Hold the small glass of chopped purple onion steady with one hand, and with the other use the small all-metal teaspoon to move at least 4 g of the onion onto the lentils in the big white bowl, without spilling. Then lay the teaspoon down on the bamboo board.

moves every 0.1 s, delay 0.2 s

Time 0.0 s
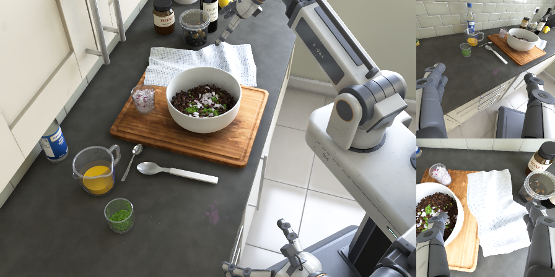C550 R512713542438578509515500599126t500425646i512574647m488574647e563674517 L526705350444544570576495565126t500575645i512426647m488426647e579683322

R501499500 L501499500
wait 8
R498499498501499500500t500501500i500499500m500499500 Lt500499500i500501500m500501500
R487499491504495499500t500509500i500491500m500491500 Lt500491500i500509500m500509500
R475499483508491499500t500512500i500488500m500488500 Lt500488500i500512500m500512500
R465500475511486498500t500511500i500489500m500489500 Lt500489500i500511500m500511500
R459501468512483498500t500508499i500490499m500490499 Lt500492500i500511500m500511500
R457502464512482497500t500507500i500489500m500489500 Lt500493500i500511500m500511500
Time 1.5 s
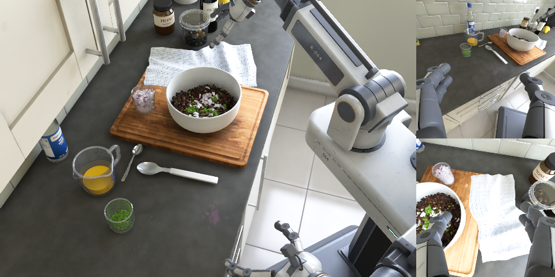C550 R500714535438578509499488599107t500437646i512561647m488561647e556674512 L526705350443544570576495565107t500563646i512438647m488438647e579683322

R459503461512481497500t500506500i500489500m500489500 Lt500494500i500511500m500511500
R461504460511480497500t500506500i500488500m500488500 Lt500494500i500511500m500511500
R462505459510480496500t500507500i500489497m500489497 Lt500494500i500511500m500511500
R463506457510481496500t500508500i500489492m500489492 Lt500493500i500511500m500511500
R465506456510481496500t500508500i500488486m500488486 Lt500492500i500511500m500511500
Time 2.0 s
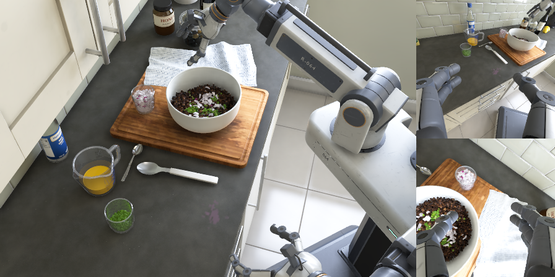C550 R481716516441580505468471590083t500446646i512546646m488546646e537674500 L526705350443544570576495565084t500555646i512453647m488453647e579683322

R467507455510480496500t500508497i500488487m500488487 Lt500491500i500512500m500512500
R468508455509480495500t500509493i500491491m500491491 Lt500491500i500512500m500512500
R470511454508480493500t500509490i500496496m500496496 Lt500491500i500512500m500512500
R472514454507480491500t500511487i500498499m500498499 Lt500491500i500513500m500513500
R474519454505480486500t500511491 Lt500489500i500513500m500513500
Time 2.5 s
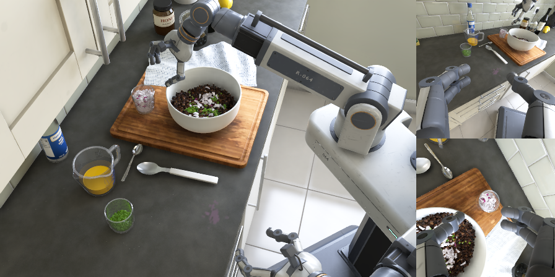C550 R462722490450587499433462564051t500461638i512529631m488529631e518675485 L526705350444544570576495565052t500541646i512472647m488472647e579683322

R478523456503480482500t500509500i500495499m500495499 Lt500488500i500506500m500506500
R482523460502482480500t500495505i500499500m500499500 Lt500487499i500506499m500506499
R487521465501484480500t500497500 Lt500487499
R491516471501487482500t500500495i500502500m500502500 Lt500496499i500504499m500504499
R494512477500489485500t500504494 Lt500488496i500511497m500511497
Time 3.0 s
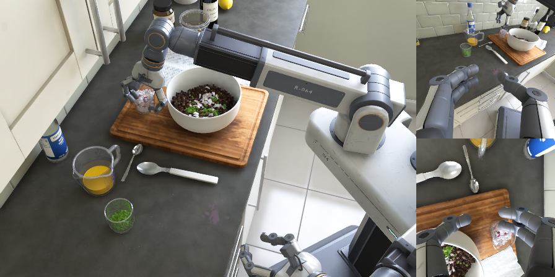C550 R453733470479597492409483538044t500466635i512527630m488527630e490678471 L526705350444544570576495565026t500525646i512482646m488482646e579683322

R497506487500494491500t500504498i500497499m500497499 Lt500497500i500500501m500500501
R500501495500498497500t500508497i500492497m500492497 Lt500489497i500507498m500507498
Rt500503499i500499500m500499500 L501499500t500502502i500495501m500495501
Rt500499499i500503501m500503501 Lt500501502i500496501m500496501
R500499501t500497501 Lt500503502
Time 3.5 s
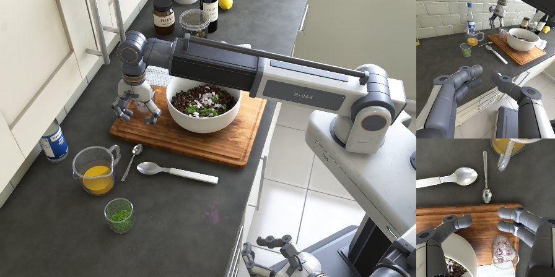C550 R451737464494599491404497528033t500474629i512523629m488523629e480680467 L526705350444544570576495565009t500515643i512488645m488488645e579683322

hold
R501498501 L501498500
R501498501 L502498500
L502498500
hold
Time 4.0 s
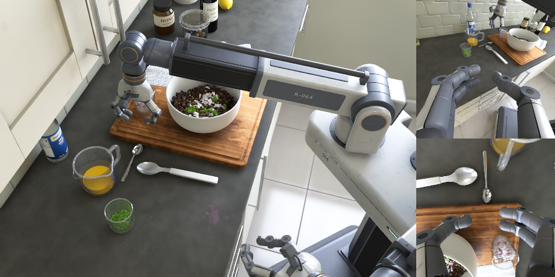C550 R451737464494599491404497528040t500471630i512528630m488528630e480680467 L526705350444544570576495565018t500518645i512483647m488483647e579683322

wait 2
R501503500e500505500 L501504500e500505500
R501511500e500513500 L501512500e500513500
R501520500e500521500 L501520500e500521500
R501525500e500525500 L501524500e500525500
R501525500e500526500 L501525500e500525500
